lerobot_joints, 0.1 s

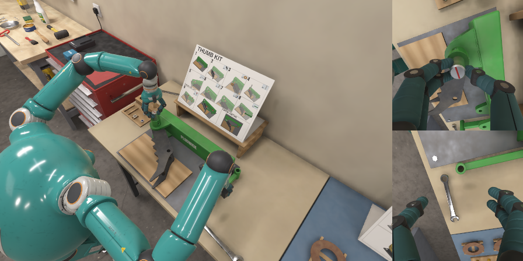R joints 143 120 -100 104 105 -107 23, 359 -513 163, -1 0 -100, 98 -17 -1, 98, tips 0 -58 146, 12 57 147, -12 57 147. L joints 139 33 -86 72 -62 94 48, 493 -47 178, -2 3 -100, 93 -36 -3, 14, tips 0 18 145, 12 -14 146, -12 -11 146. Torso joints 406. Base. Camera 81 -682 900, 49 44 -75, 67 -74 0
{"right_j1.pos": 142.7, "right_j2.pos": 120.3, "right_j3.pos": -100.4, "right_j4.pos": 103.9, "right_j5.pos": 104.7, "right_j6.pos": -107.3, "right_j7.pos": 23.1, "right_grip.pos": 77, "right_thumb_x.pos": 0.0, "right_thumb_y.pos": -58.0, "right_thumb_z.pos": 145.7, "right_index_x.pos": 11.5, "right_index_y.pos": 56.6, "right_index_z.pos": 146.8, "right_middle_x.pos": -11.5, "right_middle_y.pos": 57.0, "right_middle_z.pos": 146.7, "left_j1.pos": 139.3, "left_j2.pos": 32.5, "left_j3.pos": -86.4, "left_j4.pos": 72.4, "left_j5.pos": -61.7, "left_j6.pos": 94.3, "left_j7.pos": 47.8, "left_grip.pos": 11, "left_thumb_x.pos": 0.0, "left_thumb_y.pos": 18.3, "left_thumb_z.pos": 144.5, "left_index_x.pos": 11.5, "left_index_y.pos": -14.2, "left_index_z.pos": 146.2, "left_middle_x.pos": -11.5, "left_middle_y.pos": -11.5, "left_middle_z.pos": 145.8, "t1.pos": 406.4, "forward.pos": 0.0, "left.pos": 0.0, "turn_left.pos": 0.0}

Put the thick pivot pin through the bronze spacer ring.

{"right_j1.pos": 142.7, "right_j2.pos": 120.4, "right_j3.pos": -100.4, "right_j4.pos": 103.9, "right_j5.pos": 104.7, "right_j6.pos": -107.3, "right_j7.pos": 23.1, "right_grip.pos": 78, "right_thumb_x.pos": 0.0, "right_thumb_y.pos": -58.2, "right_thumb_z.pos": 145.7, "right_index_x.pos": 11.5, "right_index_y.pos": 57.0, "right_index_z.pos": 146.8, "right_middle_x.pos": -11.5, "right_middle_y.pos": 56.9, "right_middle_z.pos": 147.2, "left_j1.pos": 139.1, "left_j2.pos": 32.5, "left_j3.pos": -86.9, "left_j4.pos": 72.9, "left_j5.pos": -61.6, "left_j6.pos": 93.6, "left_j7.pos": 51.0, "left_grip.pos": 0, "left_thumb_x.pos": 0.0, "left_thumb_y.pos": -5.7, "left_thumb_z.pos": 133.1, "left_index_x.pos": 11.5, "left_index_y.pos": 7.1, "left_index_z.pos": 135.9, "left_middle_x.pos": -11.5, "left_middle_y.pos": 5.8, "left_middle_z.pos": 137.5, "t1.pos": 406.7, "forward.pos": 0.0, "left.pos": -0.1, "turn_left.pos": 0.0}
